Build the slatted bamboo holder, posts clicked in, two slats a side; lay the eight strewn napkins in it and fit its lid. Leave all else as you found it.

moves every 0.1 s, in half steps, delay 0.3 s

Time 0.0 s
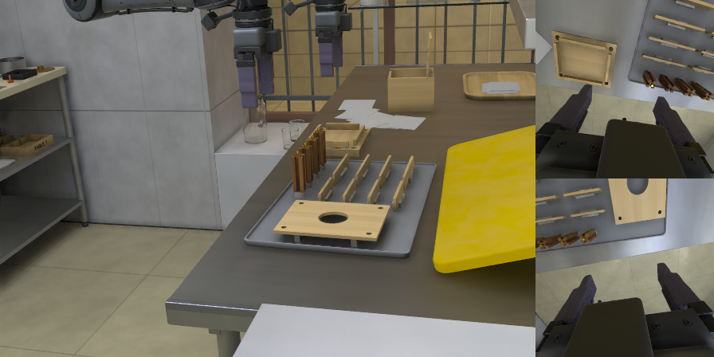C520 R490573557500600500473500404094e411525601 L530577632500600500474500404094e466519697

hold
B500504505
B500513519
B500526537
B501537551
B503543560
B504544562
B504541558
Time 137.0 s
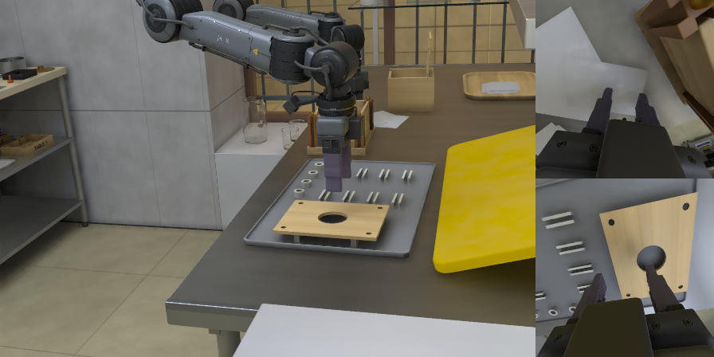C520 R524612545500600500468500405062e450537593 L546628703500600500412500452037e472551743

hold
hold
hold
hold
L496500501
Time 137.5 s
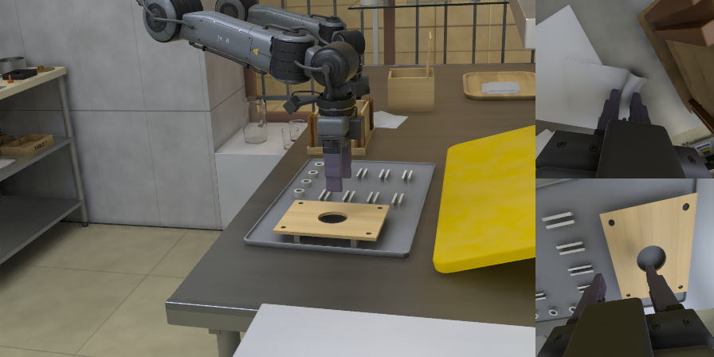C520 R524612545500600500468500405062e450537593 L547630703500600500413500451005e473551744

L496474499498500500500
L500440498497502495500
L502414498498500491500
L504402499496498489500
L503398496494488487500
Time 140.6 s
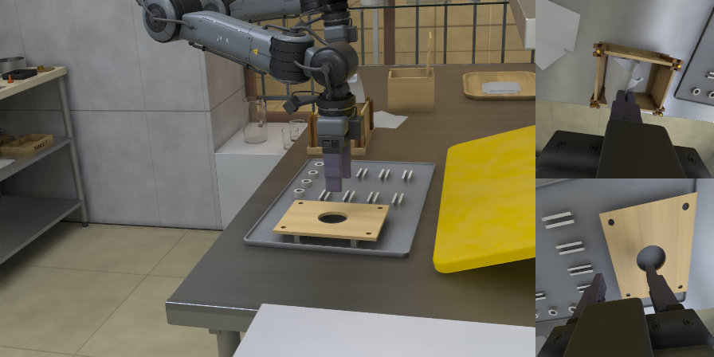C520 R524612545500600500468500405062e450537593 L539595670505600496473497404002e466551725

L490558467
L490556467500498500500
L493554474
L496550481
L498542489
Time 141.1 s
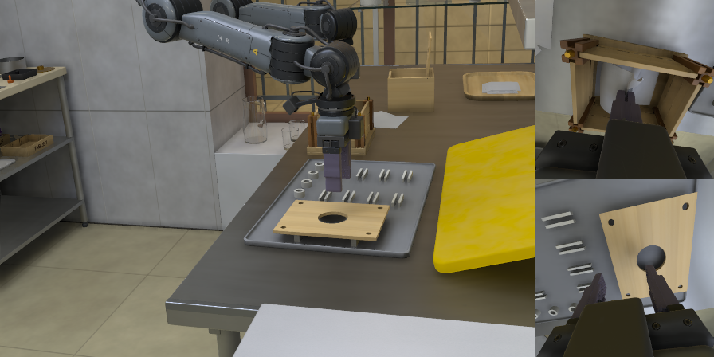C520 R524612545500600500468500405062e450537593 L537615665500600500473500404002e473550726

L499530496
L498516500
L498506500500500500539
L495506493
L493506484
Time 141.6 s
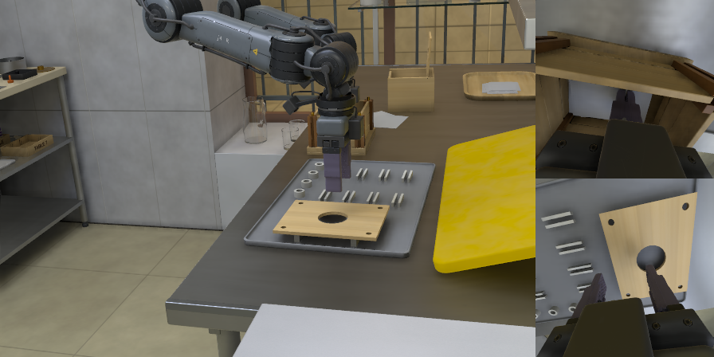C520 R524612545500600500468500405062e450537593 L537625662500600500474500403002e476549725

L490506478
L490506478
L492506486
hold
hold
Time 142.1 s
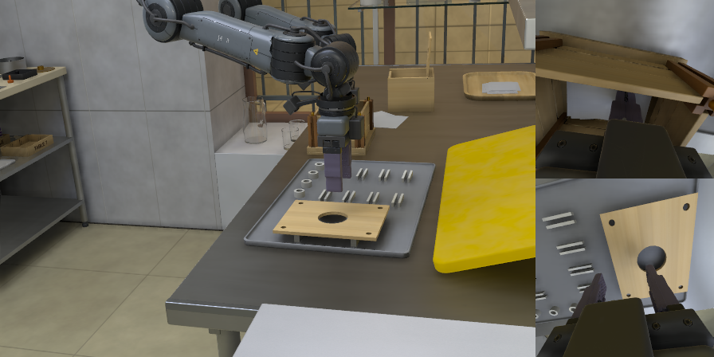C520 R524612545500600500468500405062e450537593 L536625658500600500474501403017e477549723

L499502506
L497474506
L497440504
L502412500
L509404506500502500500
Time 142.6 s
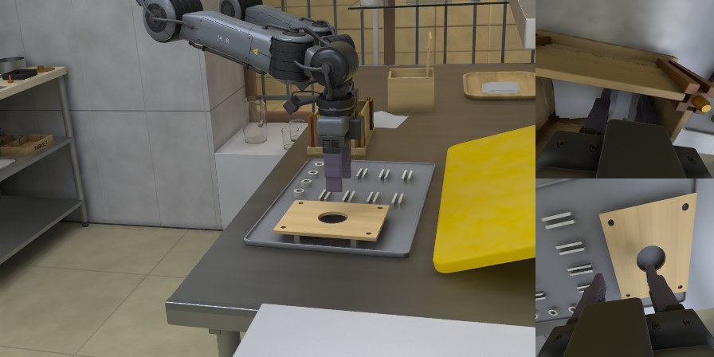C520 R524612545500600500468500405062e450537593 L535625657500600501474501403041e477549723

L527424530500504502500
L550454559500506502500
L565478576500508500500
L568492579500510500500
L570500579502510500500
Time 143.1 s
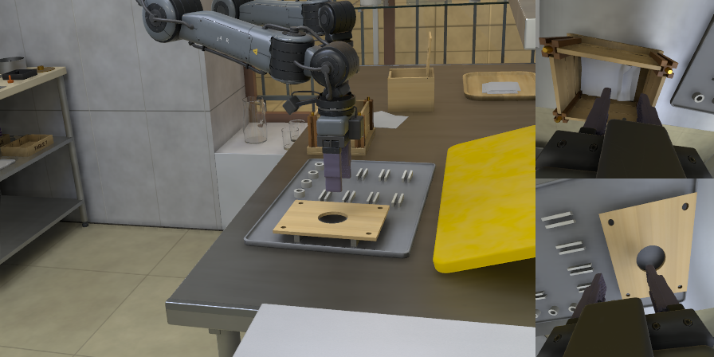C520 R524612545500600500468500405062e450537593 L539604662500600500472500404041e473550722

L570500581502508500500
L570502581500510498500
L568506579500512498500
L566518578500510500500
L563528571500508500500e556482527
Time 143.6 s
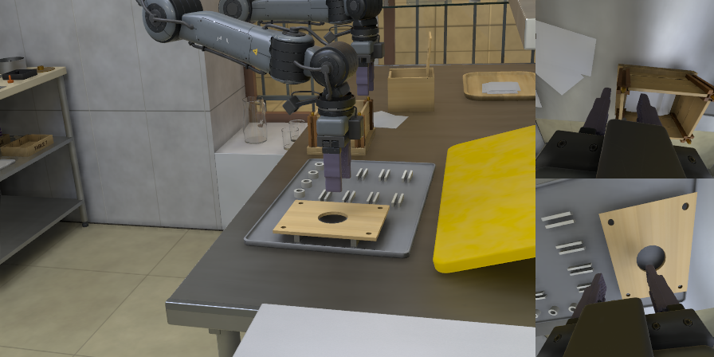C520 R524612545500600500468500405062e450537593 L558602684499600500464500407041e480548725

L550534557
L535532541500502500500
L517520520500502500500
L505508505
hold
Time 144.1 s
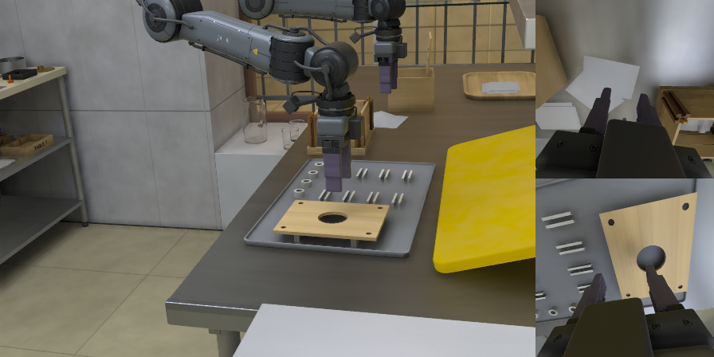C520 R524612545500600500468500405062e450537593 L574609702500600500457500410041e493544732

hold
L498528500
L498556500
L498566500
L498564498500502498500
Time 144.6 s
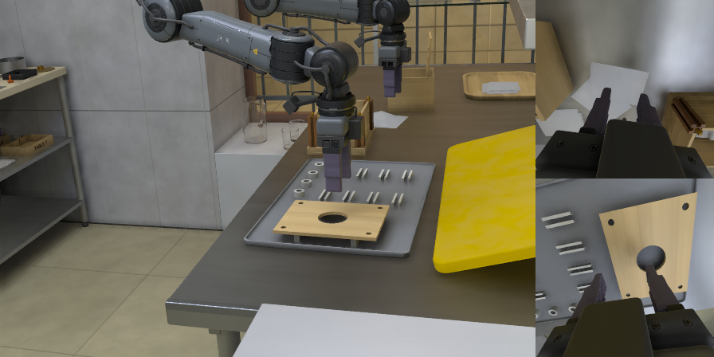C520 R524612545500600500468500405062e450537593 L575611704500600500456500410041e494544733

L498550498
L498536500
L502524500
L502518500
L500510500
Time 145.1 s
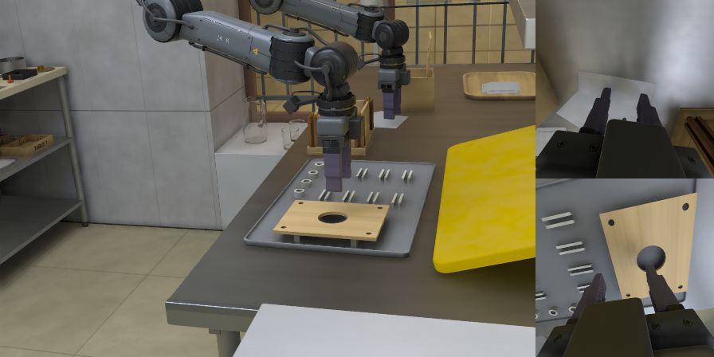C520 R524612545500600500468500405062e450537593 L575627703500600500455500411041e498542735

hold
L498504502500500500490
L498504502500500500490
L498504502500500500490
hold
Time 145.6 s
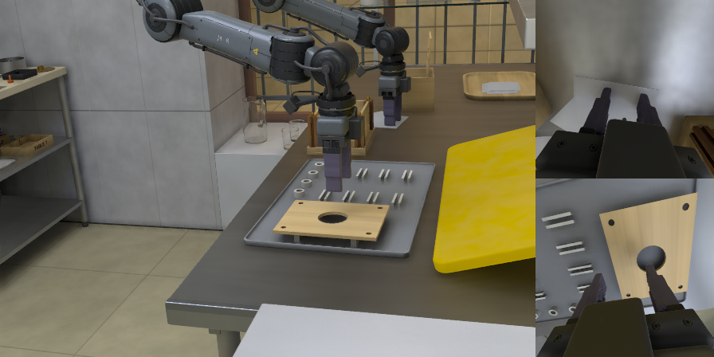C520 R524612545500600500468500405062e450537593 L575630703500600500455500410041e499541735

hold
L496504501502500500490
L496504499502500500490
L498504500500500502490
L496504501500500502490
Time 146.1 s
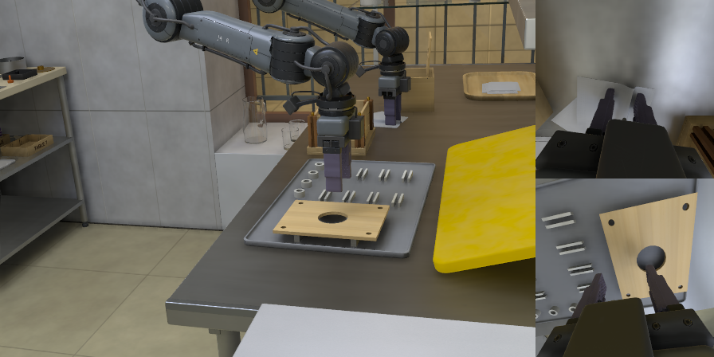C520 R524612545500600500468500405062e450537593 L575630703501600500455501410031e499541735

L496504501500500500500
L496504499500500500490
L498504500500500500490
L498504500500500500494
L498504502500500500494
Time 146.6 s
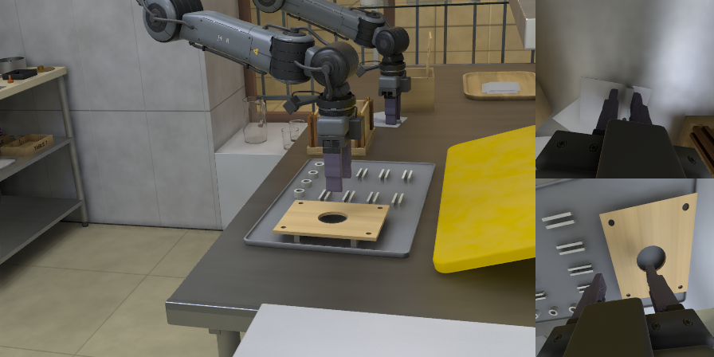C520 R524612545500600500468500405062e450537593 L575630703500600500456500410011e499541735

L498504502500500500494
L496504501500500500495
L496504499
hold
hold
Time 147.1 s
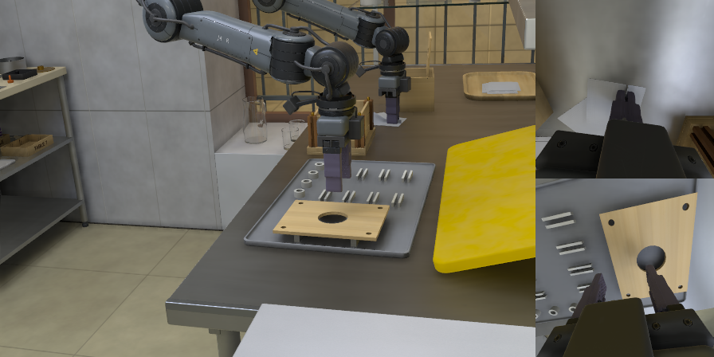C520 R524612545500600500468500405062e450537593 L575630703501600500456500410002e499541735

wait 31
L496486499
L496454497
L499422496
L501400496498498498500
L499392496497496493500
L497388493498494489500
